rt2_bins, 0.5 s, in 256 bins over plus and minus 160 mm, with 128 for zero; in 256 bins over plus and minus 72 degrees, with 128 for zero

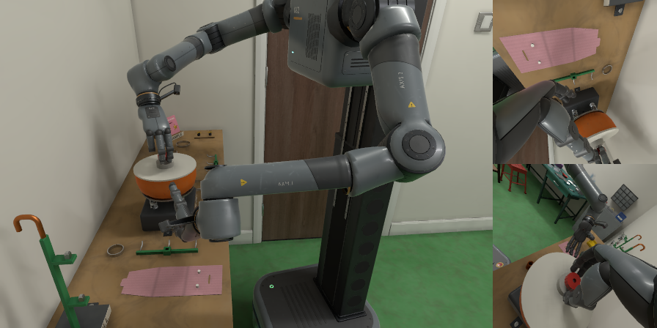R 528 -2 210, 1 -1 -100, -14 99 -1, 41, tips 17 18 124, 26 75 124, 6 75 125, -13 40 67. L 510 187 151, 31 -95 10, 2 11 99, 96, tips 17 13 122, 29 -106 123, 6 -107 124, -18 -107 121. Base. Camera 505 837 579, -22 -87 -44, -97 25 0

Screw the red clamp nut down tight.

0 128 128 129 129 128 199 147 128 128 128 128 128 128 128 128 128 128 128 128 128 128 128 128 128 128 0 128 128 128 128 128 128 128 128 128 128 128 128 128 128 128
